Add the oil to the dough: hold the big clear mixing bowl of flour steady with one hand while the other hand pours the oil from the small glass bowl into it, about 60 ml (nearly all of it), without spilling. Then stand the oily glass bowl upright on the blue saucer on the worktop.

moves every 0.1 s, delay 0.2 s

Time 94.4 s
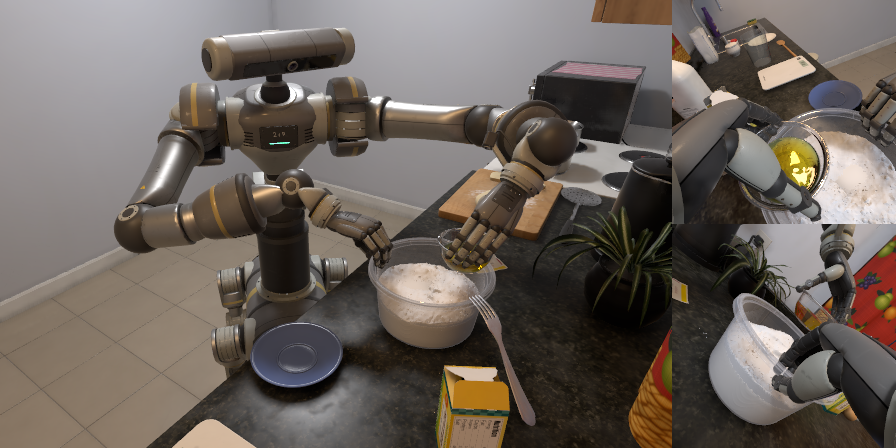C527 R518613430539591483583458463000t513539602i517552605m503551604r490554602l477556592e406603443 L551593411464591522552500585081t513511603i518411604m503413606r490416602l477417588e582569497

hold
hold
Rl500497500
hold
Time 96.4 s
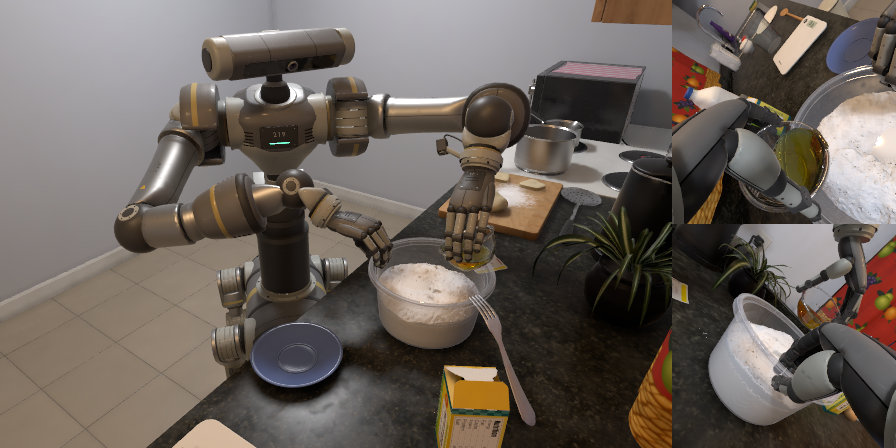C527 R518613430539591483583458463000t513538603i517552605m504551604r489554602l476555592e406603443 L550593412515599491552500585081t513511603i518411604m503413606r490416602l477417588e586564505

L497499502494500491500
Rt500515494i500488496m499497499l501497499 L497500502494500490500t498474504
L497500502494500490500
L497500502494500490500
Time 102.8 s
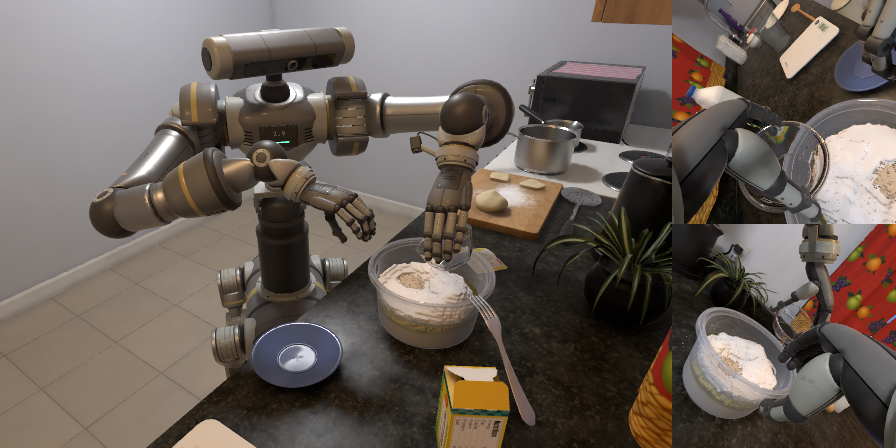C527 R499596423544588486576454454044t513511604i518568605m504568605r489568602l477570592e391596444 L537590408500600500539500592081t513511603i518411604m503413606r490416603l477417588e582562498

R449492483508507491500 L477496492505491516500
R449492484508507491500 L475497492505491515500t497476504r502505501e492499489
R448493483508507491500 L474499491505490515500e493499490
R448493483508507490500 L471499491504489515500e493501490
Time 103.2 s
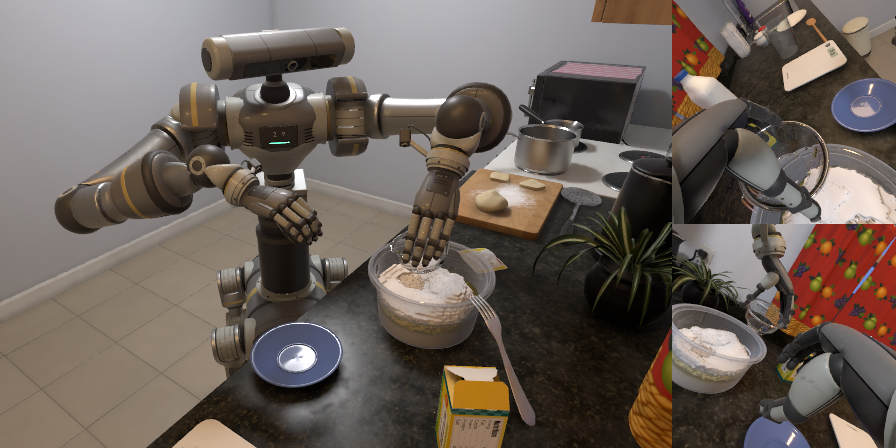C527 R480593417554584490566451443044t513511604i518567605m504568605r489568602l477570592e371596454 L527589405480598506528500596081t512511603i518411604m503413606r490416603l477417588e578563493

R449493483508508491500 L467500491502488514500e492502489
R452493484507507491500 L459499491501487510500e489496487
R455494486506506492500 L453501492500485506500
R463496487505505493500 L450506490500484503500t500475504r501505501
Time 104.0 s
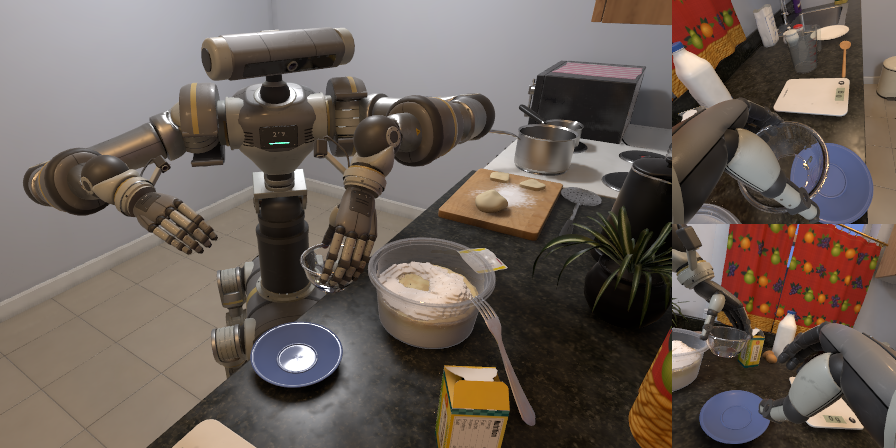C527 R447587406569572493544450425044t513511604i518567605m504568605r489568602l477570592e348592473 L491594395458591494486500599081t511511603i518412604m503414606r490416603l477417588e563560477

L479538491500487500500t501476504r501504501e478512483
L488533495500491500500e486514489
L495525497e494512494
L499513499499499500500
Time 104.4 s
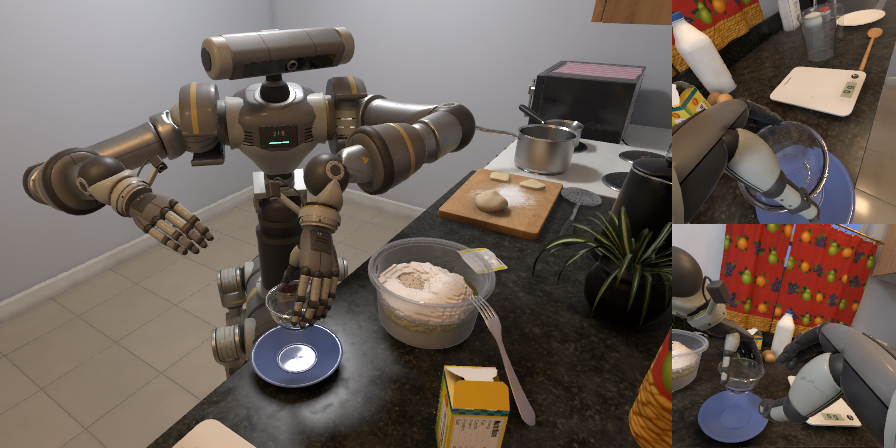C527 R447587406570571493543451425044t513511604i518567605m504568605r489568602l477570592e348592474 L481610391460591487468500595081t512511603i518411604m503414606r490416603l477417588e554564469

R500499500
L500499501
hold
hold
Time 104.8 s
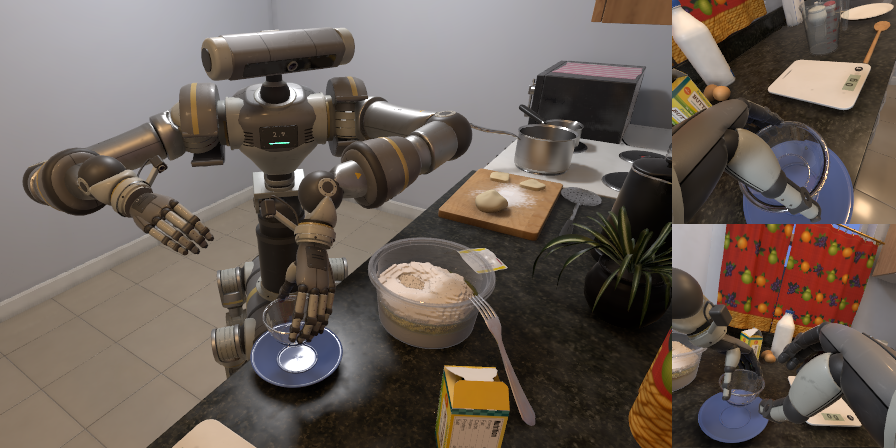C527 R447587406570571493543451425044t513511604i518567605m504568605r489568602l477570592e348592473 L481613391460591486467501595081t513511603i518411604m503414606r490416603l477417588e553566468

hold
hold
hold
hold
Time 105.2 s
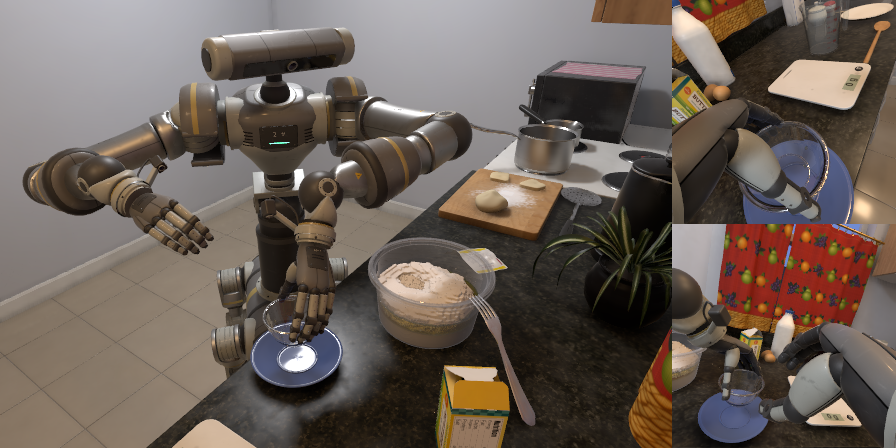C527 R447587406570571493543451425044t513511604i518567605m504568605r489568602l477570592e348592473 L481614391460591486467501595081t513511603i518411604m503414606r490416603l477417588e553566468

hold
hold
hold
hold
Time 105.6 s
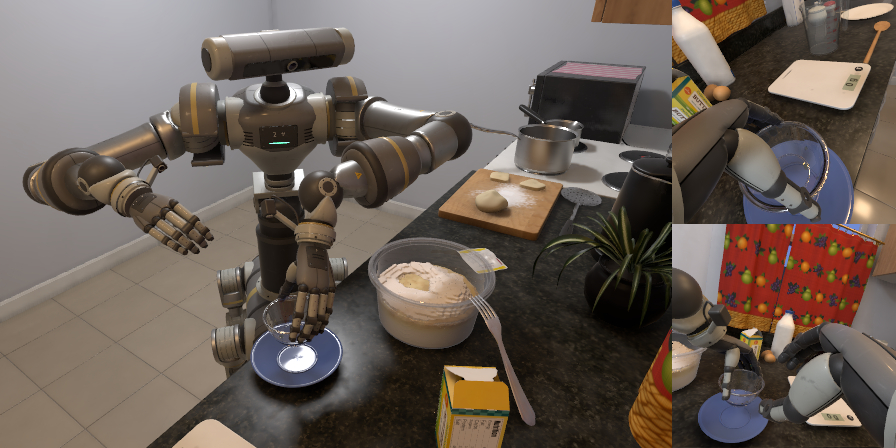C527 R447587406570571493543451425044t513511604i518567605m504568605r489568602l477570592e348592473 L481613391460591486467501595081t513511603i518411604m503414606r490416603l477417588e553566468

L501507500
L502515501
L502520502
L501519502
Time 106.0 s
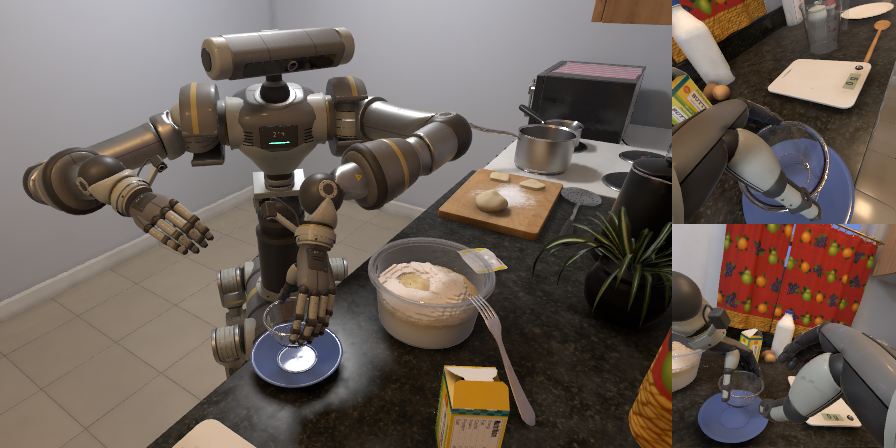C527 R447587406570571493543451425044t513511604i518567605m504568605r489568602l477570592e348592473 L481617391460591486467501595081t513511603i518411604m503414606r490416603l477417588e554568468

L500515501
L500511500
L500507500e499501500
L500505500e499499500
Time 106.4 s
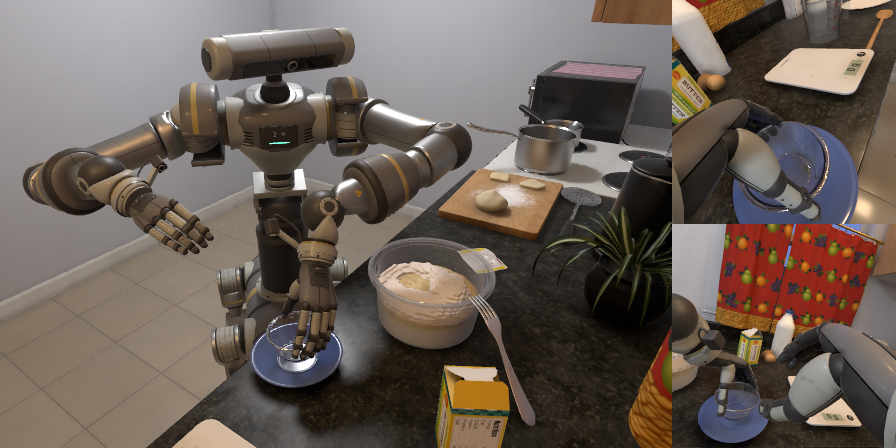C527 R447587406570571493543451425044t513511604i518567605m504568605r489568602l477570592e348592473 L482624391460591486467501595081t513511603i518411604m503414606r490416603l477417588e554572468

L500503500
L500503500
hold
hold
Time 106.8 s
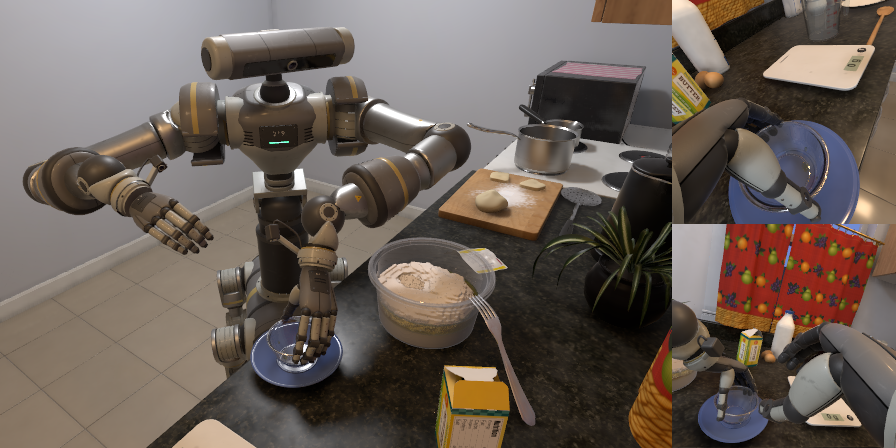C527 R447587406570571493543451425044t513511604i518567605m504568605r489568602l477570592e348592473 L482625391460591486467501595081t513511603i518411604m503414606r490416603l477417588e554572468

hold
hold
hold
hold
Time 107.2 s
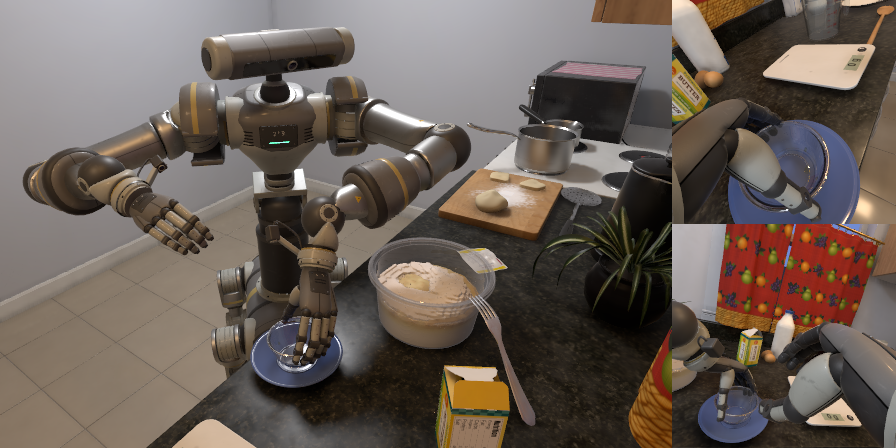C527 R447587406570571493543451425044t513511604i518567605m504568605r489568602l477570592e348592473 L482625391460591486467501595081t513511603i518411604m503414606r490416603l477417588e554572468

Lt500487503i499506501m500506500r500502500
Lt500499500i500501500m500501500r500501500
Lt500501500i500499500m500499500r500499500l500499500
L500500500i500499500l500499499
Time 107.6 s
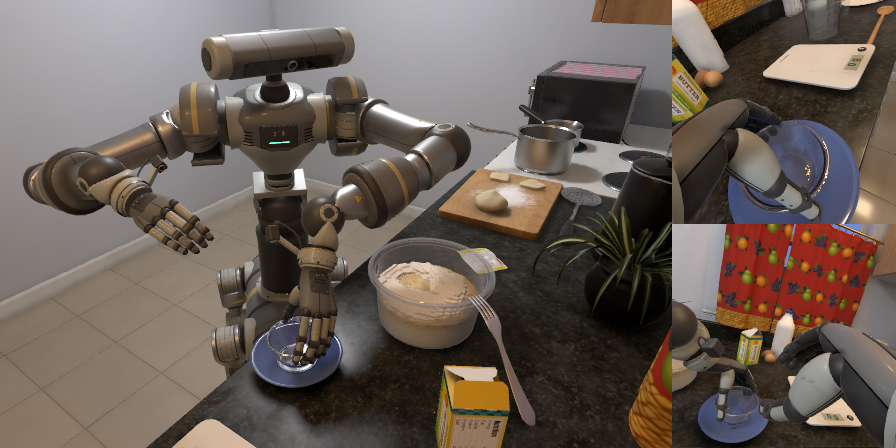C527 R447587406570571493543451425044t513511604i518567605m504568605r489568602l477570592e348592473 L482625391460591486467500595081t513512603i518411604m503414606r490416603l477417588e554572468

Lt500500499i500499499m500499500r500498500l500498499
Li500498499m500499500r500498500
Lt500504497i500494496m500495498r500495499l500495497
Lt500508495i500488492m500489494r500488494l499490493
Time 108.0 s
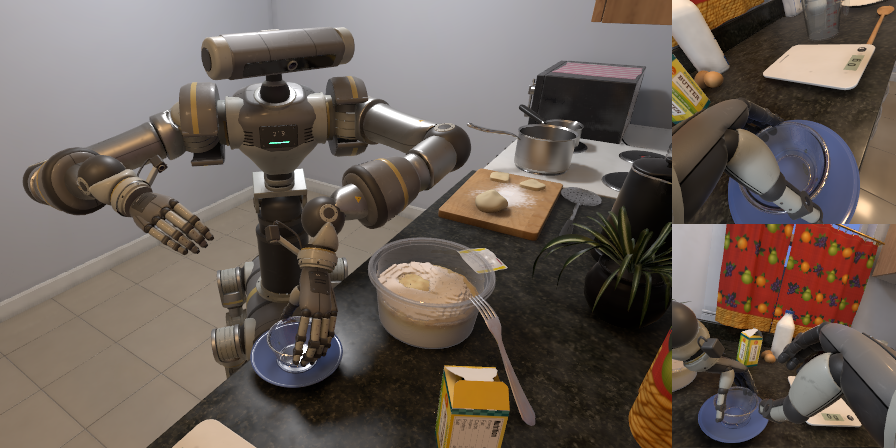C527 R447587406570571493543451425044t513511604i518567605m504568605r489568602l477570592e348592473 L482625391460591486467501595081t513514601i518410604m503412606r490414603l477415587e554572468

Lt499509495i500486490m500489493l500490493
Lt500505497i500491493m500492495r500491495l500492494
Li500499499r500494497l500496497
hold
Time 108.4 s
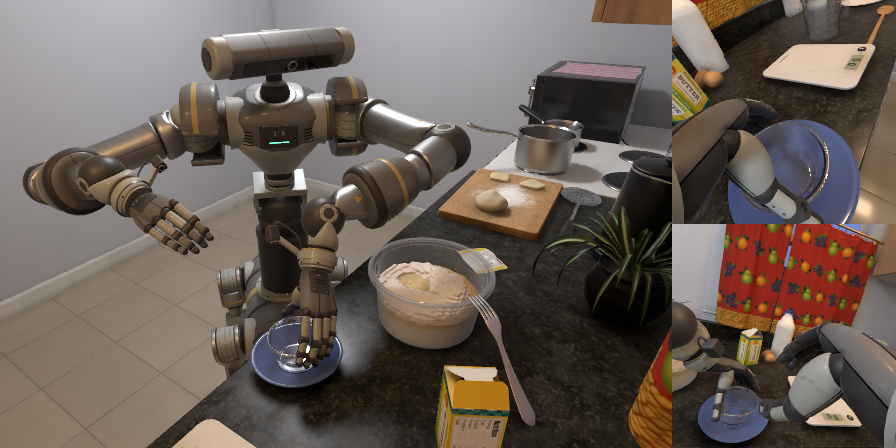C527 R447587406570571493543451425044t513511604i518567605m504568605r489568602l477570592e348592473 L482625391460591486467501595081t513522596i518397595m503400599r490402597l477404579e554572468

hold
hold
hold
hold
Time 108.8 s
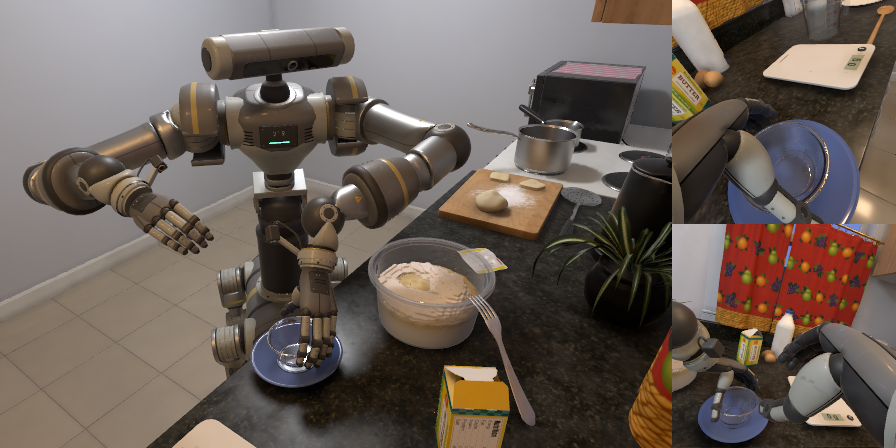C527 R447587406570571493543451425044t513511604i518567605m504568605r489568602l477570592e348592473 L482625391460591486467501595081t513522596i518400597m503400599r490399596l476402578e554572468

hold
hold
hold
L500493500
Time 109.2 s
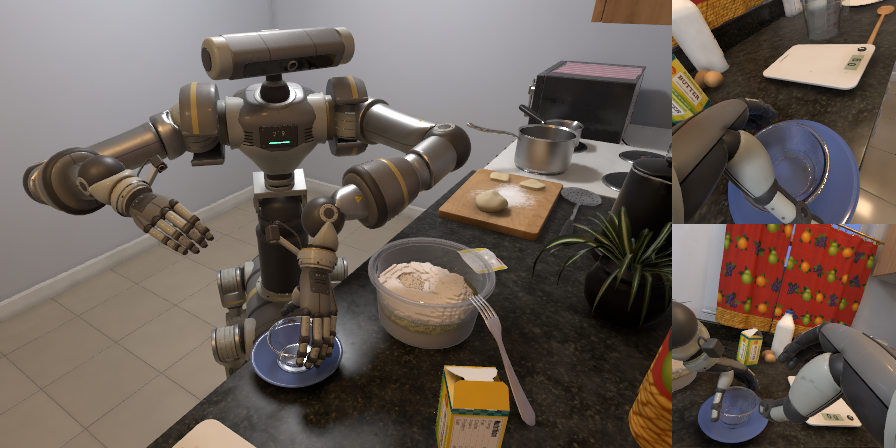C527 R447587406570571493543451425044t513511604i518567605m504568605r489568602l477570592e348592473 L482625391460591486467501595081t513522596i518400597m503400599r490399596l476402578e554572468

L500484500
L500475501
L501469503
L502464508e505478506
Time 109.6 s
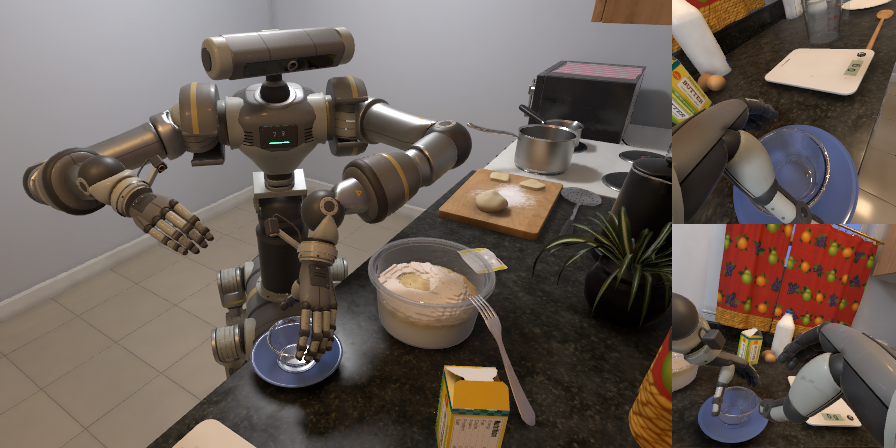C527 R447587406570571493543451425044t513511604i518567605m504568605r489568602l477570592e348592473 L482617392460591486467501595081t513522596i518400597m503400599r490399596l476402578e554570469

L503461514501500500500e508475509
L504463520e511479511
L504469522e513483512
L503476519e510486511
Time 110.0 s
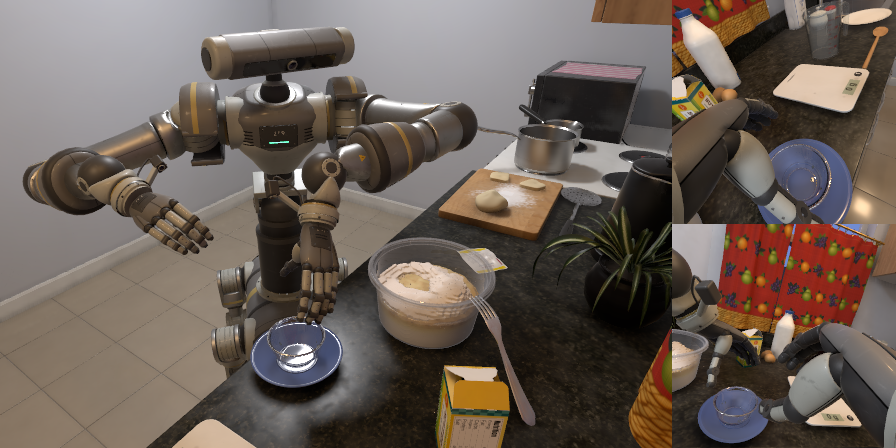C527 R447587406570571493543451425044t513511604i518567605m504568605r489568602l477570592e348592473 L483603397460591486467500594081t513522596i518400597m503400599r490399596l476402578e557560472

L503482515
L502490509500500500500
hold
hold
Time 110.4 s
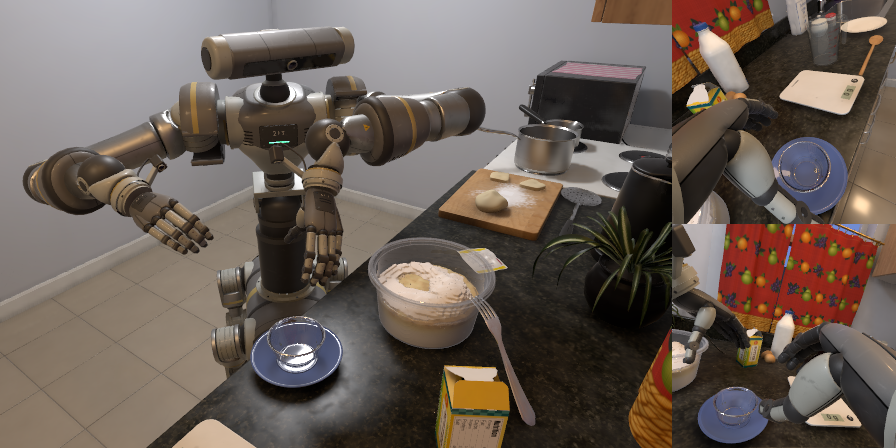C527 R447587406570571493543451425044t513511604i518567605m504568605r489568602l477570592e348591474 L484595404460591486467500594081t513522596i518400597m503400599r490399596l476402578e561556476

hold
hold
hold
hold
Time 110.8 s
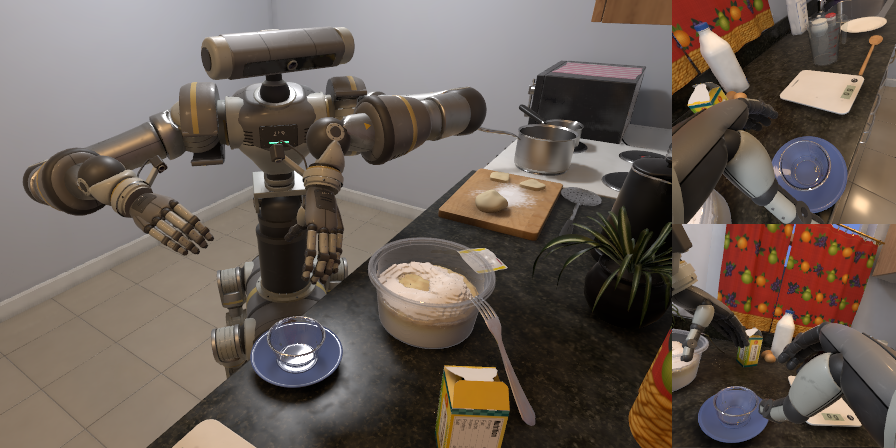C527 R447587406570571493543451425044t513511604i518567605m504568605r489568602l477570592e348592474 L484595404460591486467500594081t513522596i518400597m503400599r490399596l476402578e561556476

hold
hold
hold
hold
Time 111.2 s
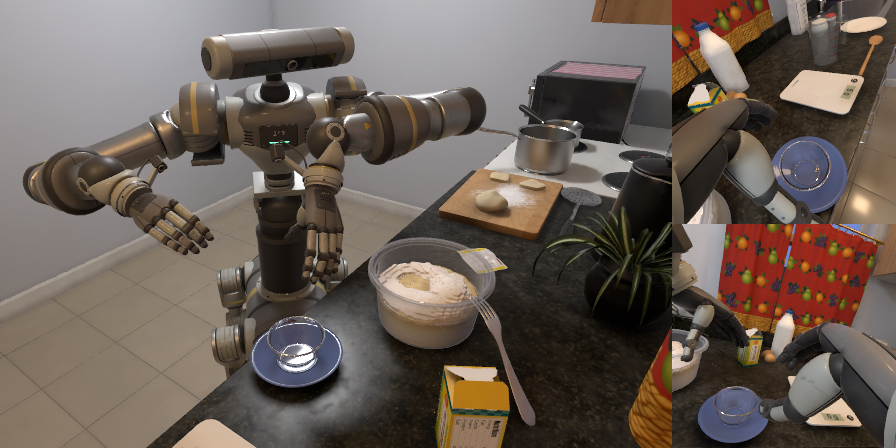C527 R447587406570571493543451425044t513511604i518567605m504568605r489568602l477570592e348592474 L484595404460591486467500594081t513522596i518400597m503400599r490399596l476402578e561556476

hold
hold
hold
hold
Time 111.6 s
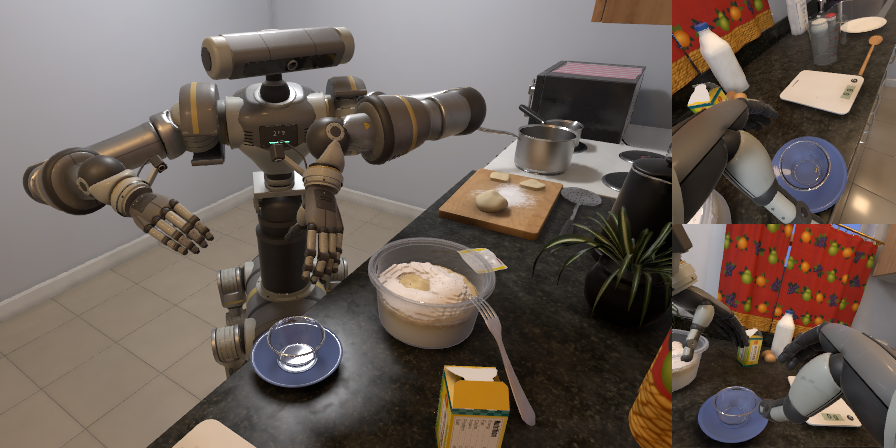C527 R447587406570571493543451425044t513511604i518567605m504568605r489568602l477570592e348592474 L484595404460591486467500594081t513522596i518400597m503400599r490399596l476402578e561556476

hold
hold
hold
hold
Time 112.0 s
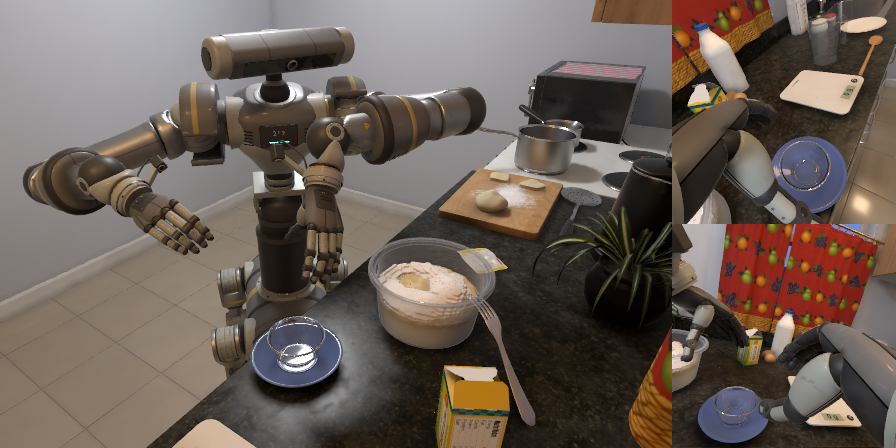C527 R447587406570571493543451425044t513511604i518567605m504568605r489568602l477570592e348592474 L484595404460591486467500594081t513522596i518400597m503400599r490399596l476402578e561556476

hold
hold
hold
hold
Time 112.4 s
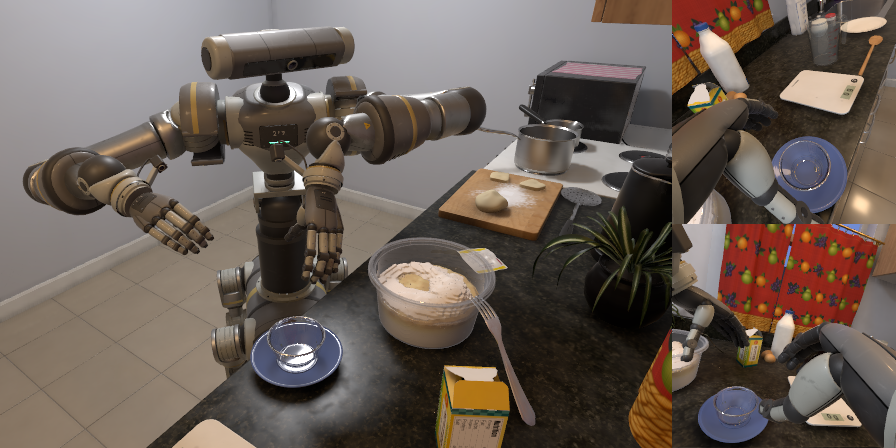C527 R447587406570571493543451425044t513511604i518567605m504568605r489568602l477570592e348592474 L484595404460591486467500594081t513522596i518400597m503400599r490399596l476402578e561556476

hold
hold
hold
hold
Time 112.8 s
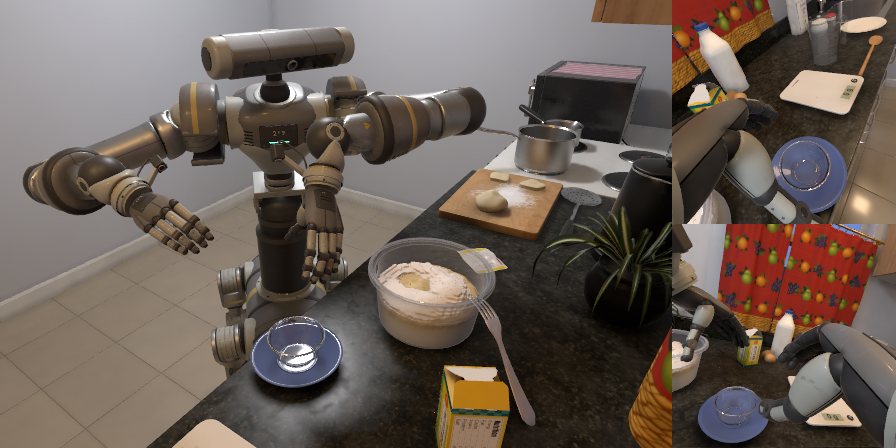C527 R447587406570571493543451425044t513511604i518567605m504568605r489568602l477570592e348592474 L484595404460591486467500594081t513522596i518400597m503400599r490399596l476402578e561556476

done
